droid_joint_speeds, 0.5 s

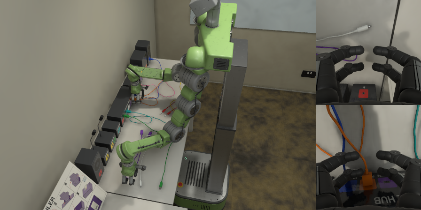R joints -9 3 35 60 137 132 53, 494 -107 887, -12 6 -99, 2 100 6, 28, tips 18 -22 131, 18 21 131, -18 25 130, -18 -17 129. L joints 51 11 11 90 122 146 -19, 349 528 924, 0 0 -100, 0 100 0, 14, tips 19 15 130, 18 -15 130, -18 -16 130, -18 15 130. Torso joints 820. Base. Camera -31 1261 2249, 20 -69 -70, -97 -23 -4

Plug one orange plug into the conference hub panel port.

[0.00, 0.00, 0.00, 0.00, 0.00, 0.00, 0.00, 0.77, 0.000, 0.003, 0.000, 0.000, 0.000, 0.000, 0.000, -0.008, 0.001, 0.000, -0.009, 0.002, 0.00, 0.00, 0.00, 0.00, 0.00, 0.00, 0.00, 0.89, 0.000, 0.000, 0.000, 0.000, 0.000, 0.000, 0.000, 0.000, 0.000, 0.000, 0.000, 0.000, 0.000, 0.000, 0.000, 0.000]
